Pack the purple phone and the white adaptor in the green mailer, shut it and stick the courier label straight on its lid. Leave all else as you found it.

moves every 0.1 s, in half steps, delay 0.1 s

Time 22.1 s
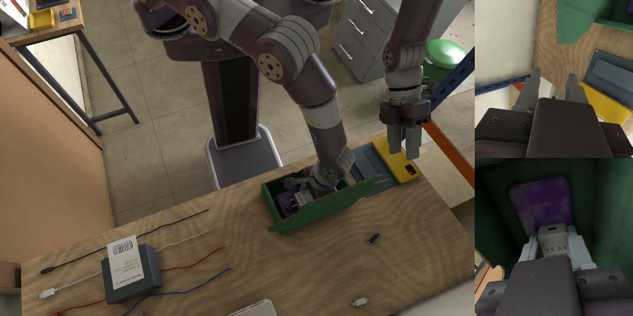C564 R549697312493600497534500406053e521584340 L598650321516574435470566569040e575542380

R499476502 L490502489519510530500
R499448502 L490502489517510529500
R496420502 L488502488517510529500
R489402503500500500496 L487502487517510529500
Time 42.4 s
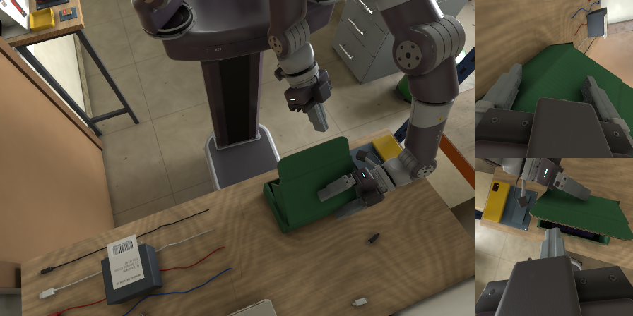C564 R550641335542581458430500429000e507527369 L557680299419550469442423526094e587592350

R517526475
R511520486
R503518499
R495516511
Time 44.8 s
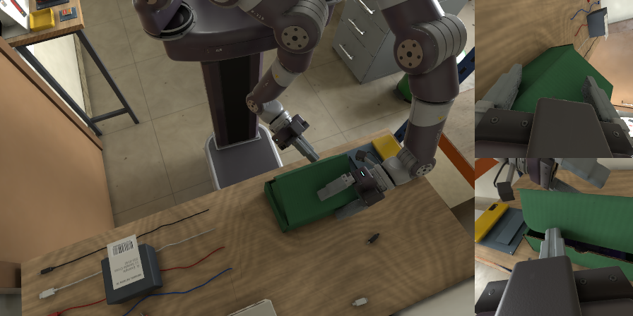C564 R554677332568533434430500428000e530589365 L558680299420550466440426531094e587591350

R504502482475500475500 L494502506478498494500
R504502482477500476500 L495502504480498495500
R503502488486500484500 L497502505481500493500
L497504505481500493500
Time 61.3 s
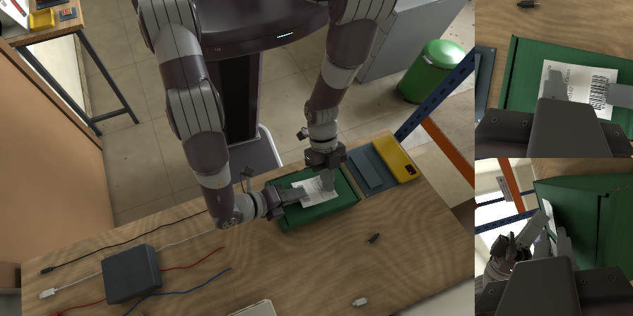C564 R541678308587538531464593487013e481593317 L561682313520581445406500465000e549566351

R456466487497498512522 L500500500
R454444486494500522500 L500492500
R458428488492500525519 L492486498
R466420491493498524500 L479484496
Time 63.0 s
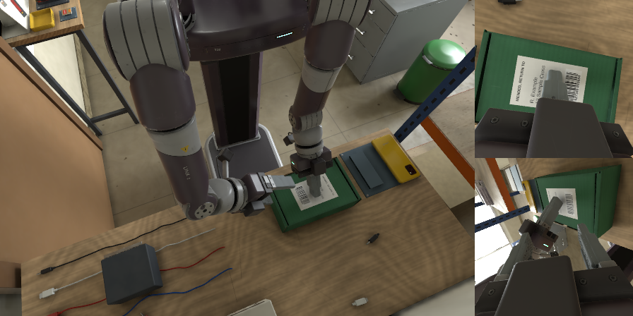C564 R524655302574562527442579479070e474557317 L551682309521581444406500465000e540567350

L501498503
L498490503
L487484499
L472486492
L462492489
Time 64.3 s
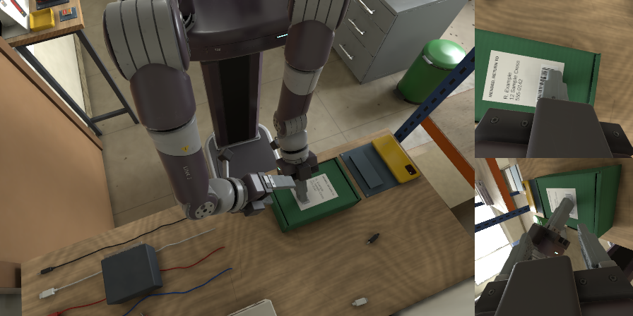C564 R524655302574562527442579479070e474557317 L542682306521580444406500465000e533567351

hold
hold
L502482504
L505458510502500501520
L516440531505504503500
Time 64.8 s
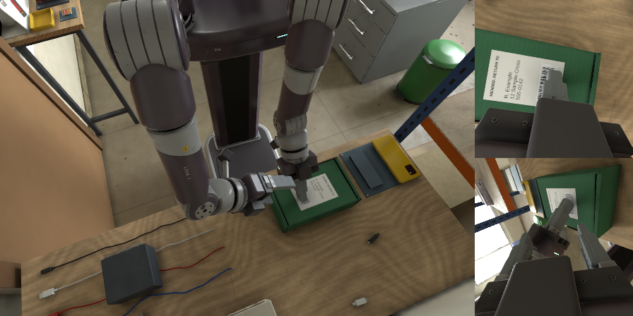C564 R524655302574562527442579479070e474557317 L542681306521581445406500465000e533566351

L529438555510508504528
L539440571511510502500
L543444575512512503520
L543446575514512504500
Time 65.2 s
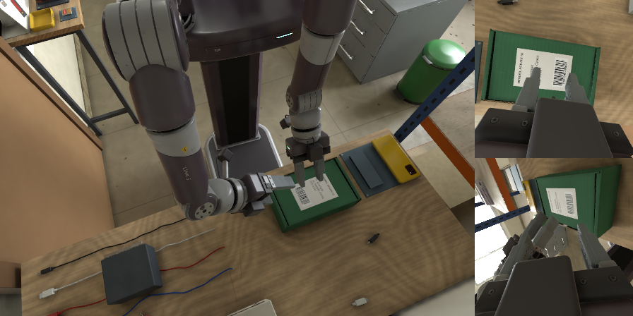C564 R524655302574561527442579479070e474557317 L547668316516584448405500470040e539551356

L539450571512510503509
L531460557511506502500
L523472542509504501500
L513486522
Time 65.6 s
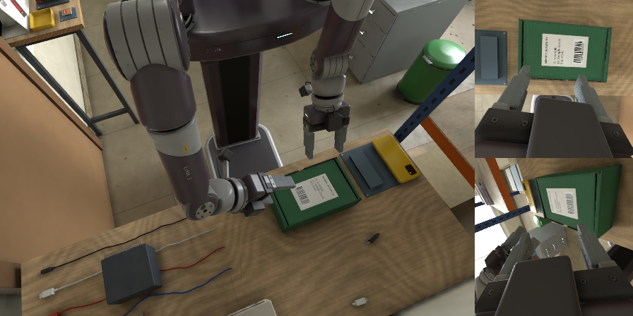C564 R524655302574562527442579479070e474557317 L555658330510588454403499478069e549538364

L505496508
L501498503500500500500
hold
hold
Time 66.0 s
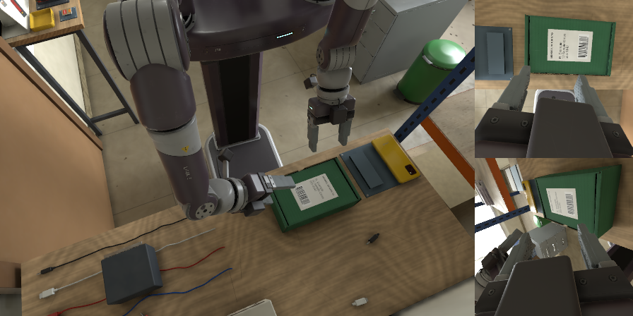C564 R524655302574562527442579479070e474557317 L556656333509589456402500479069e551535366

hold
hold
hold
hold
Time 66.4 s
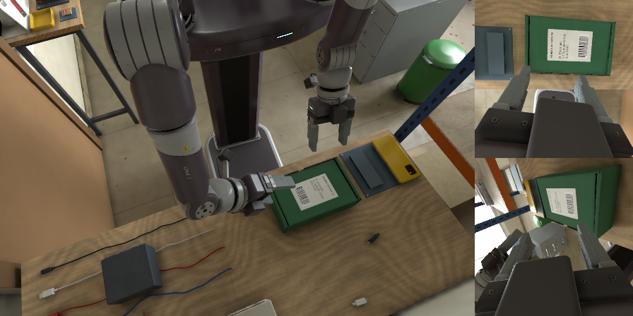C564 R524655302574562527442579479070e474557317 L556656333509589456402500479069e551535366

hold
hold
hold
hold
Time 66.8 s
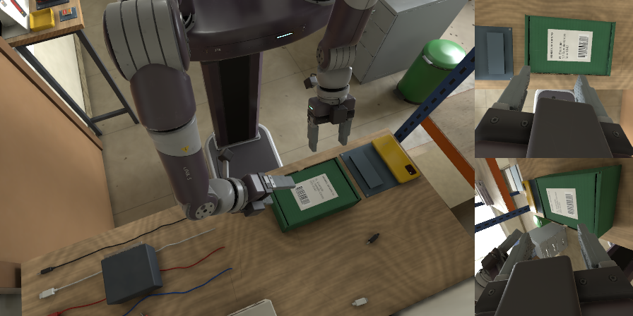C564 R524655302574562527442579479070e474557317 L556656333509589456402500479069e551535366

done
